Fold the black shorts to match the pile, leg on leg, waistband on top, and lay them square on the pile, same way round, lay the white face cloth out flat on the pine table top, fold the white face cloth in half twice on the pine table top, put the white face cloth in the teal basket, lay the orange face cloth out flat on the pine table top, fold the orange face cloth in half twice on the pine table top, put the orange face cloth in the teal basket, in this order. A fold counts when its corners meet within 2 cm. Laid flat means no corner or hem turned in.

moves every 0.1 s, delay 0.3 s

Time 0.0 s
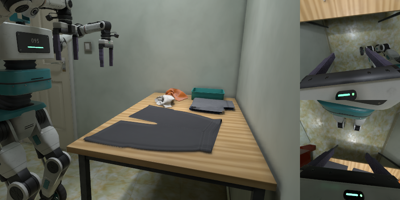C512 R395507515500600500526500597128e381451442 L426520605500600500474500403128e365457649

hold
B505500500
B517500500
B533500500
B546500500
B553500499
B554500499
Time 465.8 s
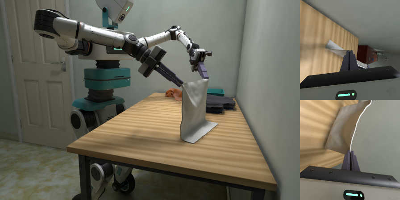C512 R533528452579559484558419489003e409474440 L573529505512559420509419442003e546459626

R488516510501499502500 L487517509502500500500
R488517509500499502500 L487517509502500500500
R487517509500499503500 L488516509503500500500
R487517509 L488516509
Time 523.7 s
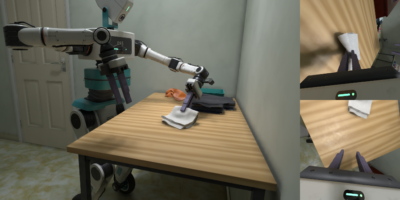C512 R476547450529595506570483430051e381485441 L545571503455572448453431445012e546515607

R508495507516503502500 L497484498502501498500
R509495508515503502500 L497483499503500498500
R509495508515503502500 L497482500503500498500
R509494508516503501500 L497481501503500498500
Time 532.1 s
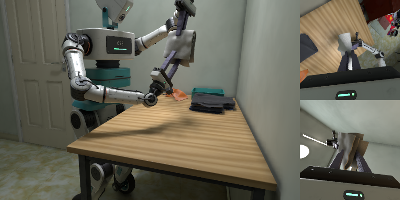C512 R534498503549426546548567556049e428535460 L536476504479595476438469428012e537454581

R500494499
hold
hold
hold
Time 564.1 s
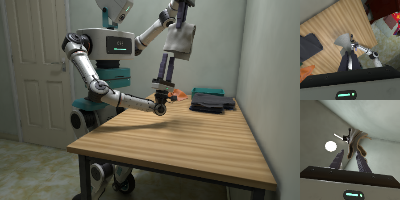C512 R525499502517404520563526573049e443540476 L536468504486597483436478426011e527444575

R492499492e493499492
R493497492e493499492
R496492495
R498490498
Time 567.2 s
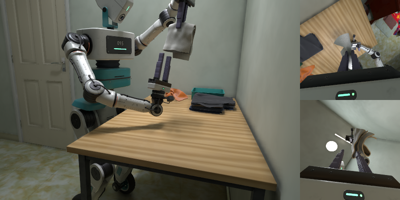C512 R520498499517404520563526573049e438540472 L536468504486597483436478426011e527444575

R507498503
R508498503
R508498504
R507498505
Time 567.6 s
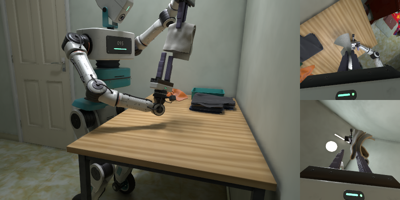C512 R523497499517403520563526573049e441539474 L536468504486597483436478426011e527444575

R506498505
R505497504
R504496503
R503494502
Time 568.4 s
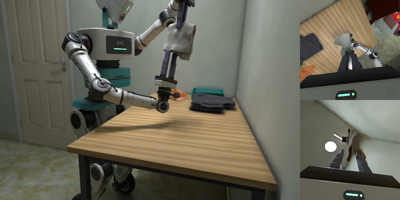C512 R528494502517403520563526573049e445538477 L536468504485597483436478426011e527444575

R501492499
R501492499
R502492499
R503492499
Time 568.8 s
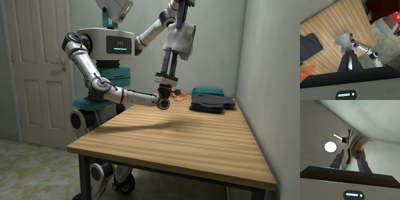C512 R529491502517404520563526573049e446537476 L536468504485597483436478426011e527444575

R502493499e503495496
R501495499
R501497498
R501498499
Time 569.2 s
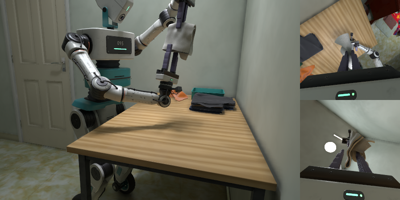C512 R530487502517404520563526573049e446536475 L536468504485597483436478426011e527444575

hold
hold
hold
hold
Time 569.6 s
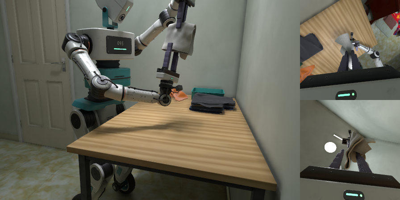C512 R530486501517404520563526573049e446535474 L536468504485597483436478426011e527444575

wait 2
R500503500
R499505500501500500500
R498508500501500499500
R498511501
R498513501501500499500
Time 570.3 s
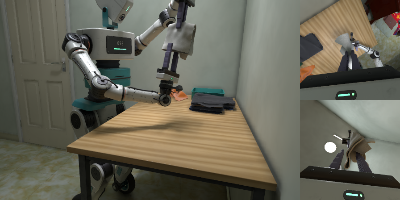C512 R530487501517403520563526573049e446535474 L536468504486597483436478426011e527444575

R496513501
R495513501501500499500
R495513501501500499500
R495513500
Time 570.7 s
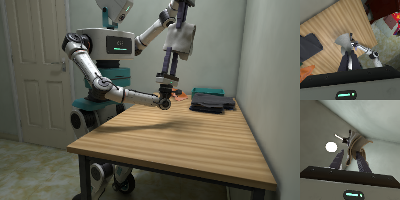C512 R529492502516403518564524573049e447537476 L536468504486597483436478426011e527444575

R494512500
R492512500
R491510499
R490507501
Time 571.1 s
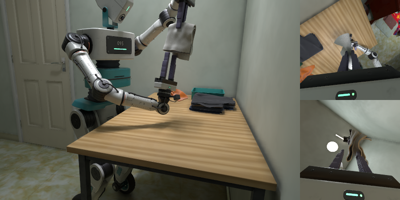C512 R527497502515403517564523573049e446539479 L536468504485597483436478426011e527444575

R489503505
R489500508
R490498509e493502495
R491497510e495501495
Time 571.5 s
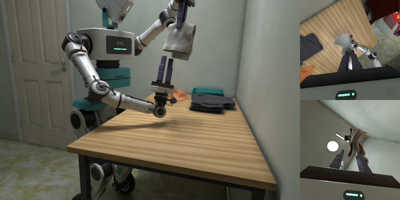C512 R523501502515403517564523573049e443541478 L536468504485597483436478426011e527444575

R493495510
R495492509
R496488507
R498487504
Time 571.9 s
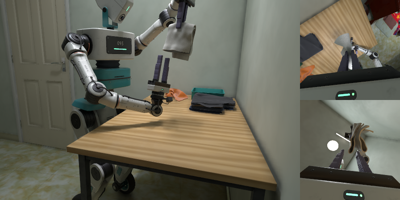C512 R518500506515403517564523573049e440542476 L536468504485597483436478426011e527444575

R499487503
R500486502
R500486500
R500487500
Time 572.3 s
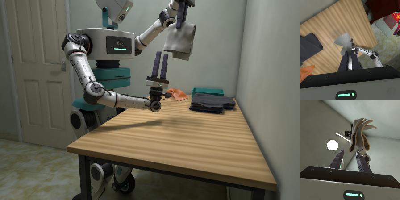C512 R517495509515403517564523573049e438543475 L536468504485597483436478426011e527444575

R500488500
R501490500
R501493500
hold
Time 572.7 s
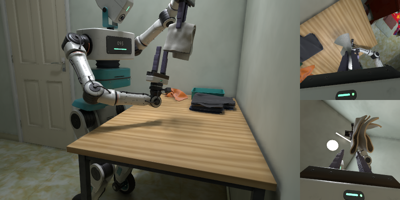C512 R517489509515403517564523573049e437541473 L536468504485597483436478426011e527444575

hold
hold
R500500500
hold
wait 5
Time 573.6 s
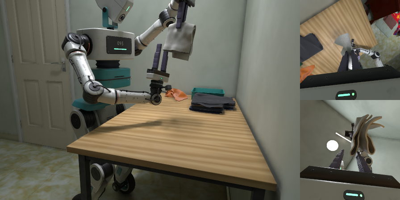C512 R517487509515403517564523573049e438541472 L536468504485597483436478426011e527444575

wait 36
R500500498
R501500497
R502500495e503496497
R503500494
R505500493
R506500493
R506499493
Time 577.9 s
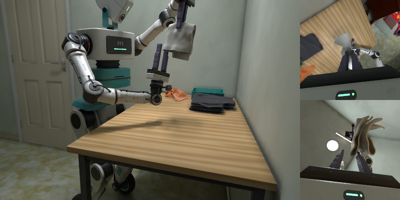C512 R518487508515403517564523573049e438540472 L536468504486597483436478426011e527444575

R506500493
R506500494
R506500494
R506500494
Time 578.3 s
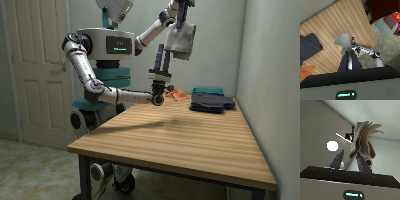C512 R520487505515403517564523573049e439539472 L536468504486597483436478426011e527444575

R506500494
R506500494
R506500494
R507500495
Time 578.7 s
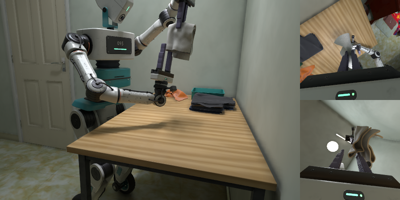C512 R523487502515403517564523573049e441538472 L536468504486597483436478426011e527444575

R506500495
R505500496
R503500497
hold
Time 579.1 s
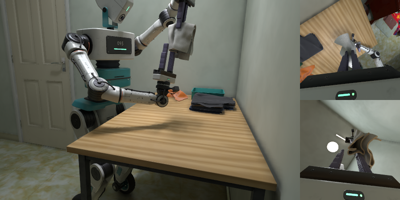C512 R525487500515403517564523573049e443537473 L536468504486597483436478426011e527444575

hold
hold
hold
hold
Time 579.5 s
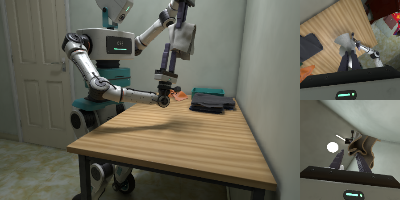C512 R527487498515403517564523573049e445536473 L536468504486597483436478426011e527444575

hold
hold
hold
hold
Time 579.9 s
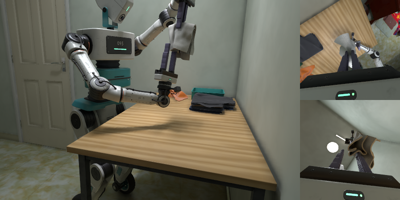C512 R527487498515403517564523573049e445536473 L536468504486597483436478426011e527444575

hold
hold
hold
hold
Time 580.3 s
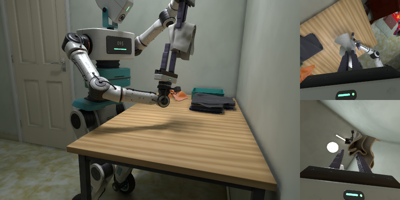C512 R527487498515403517564523573049e445536473 L536468504486597483436478426011e527444575

hold
R498500502
R496500505
R493500508
R490500511
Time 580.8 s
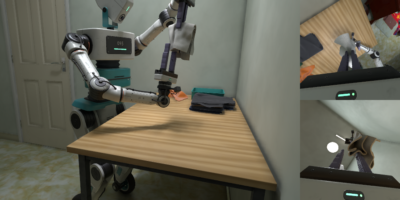C512 R527487498515403517564523573049e444536473 L536468504486597483436478426011e527444575

R487501514e492503497
R486503515e491504497
R485506513e490506498
R485509511
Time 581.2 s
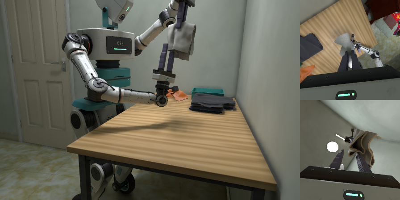C512 R524487502515403517564523573049e442538473 L536468504485597483436478426011e527444575

R489514507
R493519504
R495521503
R495521501499500500503
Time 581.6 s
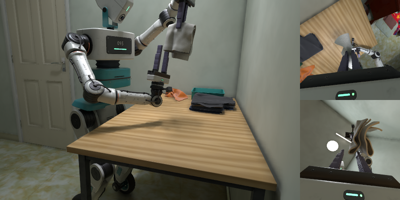C512 R518489508515403517564523573049e438540472 L536468504485597483436478426011e527444575

R495517498496500504500
R494513495492500507506
R493510491489500508500
R492509488489500509508e475486470
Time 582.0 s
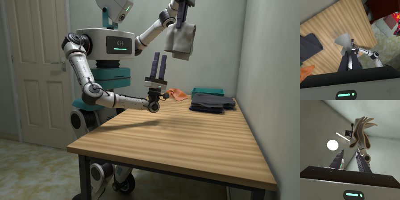C512 R515498509515403518564523573049e436543474 L536468504486597483436478426011e527444575

R492507485490500509500
R493505483491500508500
R494503484492499506500
R494502487494499504500
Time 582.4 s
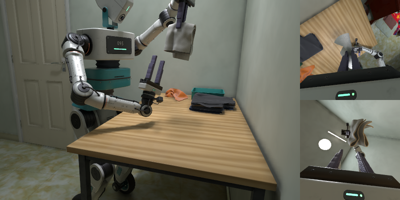C512 R512503505527409531560541569057e425540464 L536468504485597483436478426011e527444575

R496501490496500503500
R497500492497500502494
R498502494497501501500 L500501500
R499505494496502501500 L500502500
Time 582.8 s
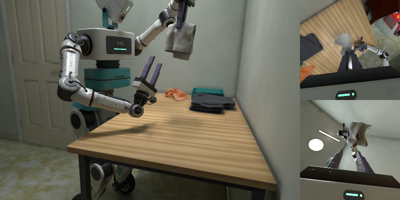C512 R509505499536416541555555563057e416534456 L536468504485597483436478426011e527444575

R498508491493503501500 L500503500500500501500
R498510488490504501503 L499504500499500501500
R497512485488506501500 L499506499
R497514484487506502513 L499507499499500501500
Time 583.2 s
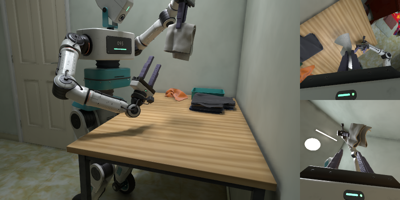C512 R508506496539419545554559560056e413532453 L536468504486597483436478426011e527444575

R497514483487506502500 L498507499
R498515484487506501504 L498508499
R498515485486506501500 L499509499499500501500
R498515485486506502505 L499509498
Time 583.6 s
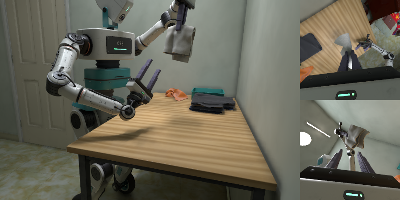C512 R507511489544429555557569544064e408527450 L536471504484597482437476426011e530446577

R498515486486507502500e489487493 L499509498499500501500
R498515488486507501504e491488494 L498510498
R499515490486506501500e492489495 L499511498499500501500
R500516491486505501503 L499511498
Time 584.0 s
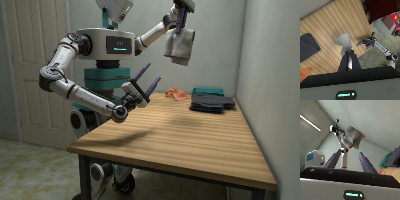C512 R506517483552443564558578523073e404523447 L535474503483597480437474427011e533448579

R500515491486504499500 L499512497499500501500
R500515491486503496503 L498512496
R500515492486502495500 L499513496499500501500
R500515493486502495503 L499514496
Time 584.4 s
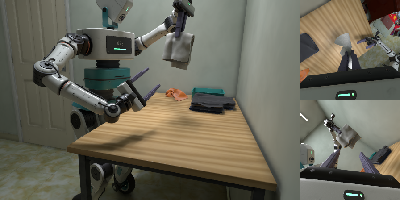C512 R505524478559458569558582501080e400518445 L534479502482596479437473427011e535451580

R501515493486502496500 L498514496499500501500
R501515493486502496500 L498515495498500501500
R501515493485502496500 L498516494
R501516493485502496505 L498517494499500501500
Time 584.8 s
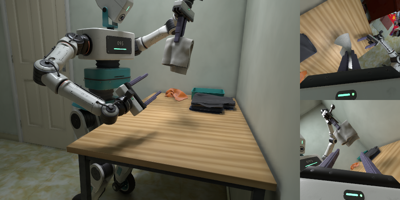C512 R505531474559470574562576481086e401517444 L534485500481596478438471427011e538455581

R501516493486503495500 L498517494e503507501
R502516494486503495503 L498518494499500501500e503506501
R502516495485502496500 L498518493
R503515495485502496503 L497519493499500501500
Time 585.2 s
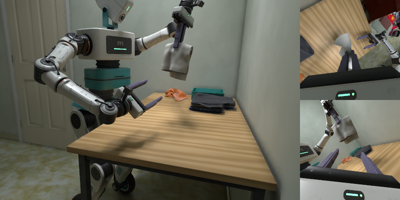C512 R505538471560483578566566463091e402516444 L533492498480595477438469428011e540459582

R503515496486502496500 L497519493
R502516497486502496500e498494498 L498519493498500501500
R503516497486502496500 L498520493
R503515498486502496500 L498521493
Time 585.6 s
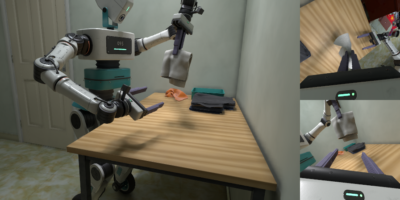C512 R506545469562496578568551448097e402515443 L532500495479595476438468428011e541463582

R504516499486500497500 L496523491499500501500
R504517499487498498503 L496524489498500501500
R505516499488498498500 L496525489
R504514498489498498500 L496525489499500501500
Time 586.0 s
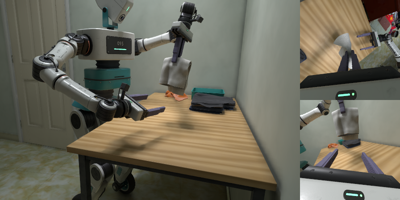C512 R508551467565508576569535437097e401513443 L531509492478594474439466429011e543468581

R504513499489498499500 L495524489499500501500e500511496
R505514499489498499500 L496524489498500501500e500510495
R505515499489498498500 L497525491
R504515499489498498500 L497526492499500501500
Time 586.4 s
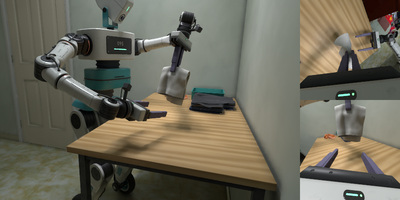C512 R509558467563520575572520434097e404513443 L529520487476593473439464429011e543474579

R505515499489498499500 L498526494499500501500
R506517500490498499500 L498527496498500501500
R507520503494499499500 L499527498498500501500
R507521507 L500527500498500502500
